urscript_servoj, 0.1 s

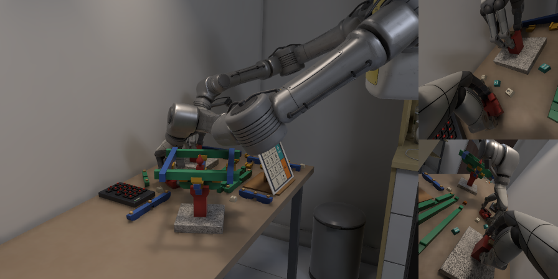R joints 51 43 -63 88 88 -44 -34, 662 -108 848, 2 9 -100, 25 96 9, 28, tips 15 28 134, 26 71 136, 7 72 135, -11 47 60. L joints 48 31 -66 84 44 -54 28, 678 72 803, -11 9 -99, -79 60 14, 41, tips 14 -21 134, 26 -78 135, 7 -79 135, -11 -47 60. Torso joints 795. Base. Camera 266 1170 1288, 25 -92 -29, -97 -26 0
servoj([0.8916, 0.7434, -1.0945, 1.5365, 1.5325, -0.7742, -0.5938]) # right
rq_move(186) # right
set_thumb([0.015, 0.028, 0.134]) # right
set_index([0.026, 0.071, 0.136]) # right
set_middle([0.007, 0.072, 0.135]) # right
set_ring([-0.011, 0.047, 0.060]) # right
servoj([0.8450, 0.5370, -1.1497, 1.4731, 0.7681, -0.9512, 0.4810]) # left
rq_move(154) # left
set_thumb([0.014, -0.021, 0.134]) # left
set_index([0.026, -0.078, 0.135]) # left
set_middle([0.007, -0.079, 0.135]) # left
set_ring([-0.011, -0.047, 0.060]) # left
set_torso([0.795])
set_base([0.000, 0.000, 0.0000])

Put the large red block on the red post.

servoj([0.8910, 0.7422, -1.0940, 1.5346, 1.5335, -0.7730, -0.5958]) # right
rq_move(183) # right
set_thumb([0.015, 0.027, 0.134]) # right
set_index([0.026, 0.072, 0.136]) # right
set_middle([0.007, 0.073, 0.135]) # right
set_ring([-0.011, 0.046, 0.060]) # right
servoj([0.8443, 0.5368, -1.1497, 1.4719, 0.7676, -0.9492, 0.4803]) # left
rq_move(190) # left
set_thumb([0.014, -0.035, 0.131]) # left
set_index([0.025, -0.071, 0.134]) # left
set_middle([0.007, -0.072, 0.133]) # left
set_base([0.000, 0.000, 0.0001])
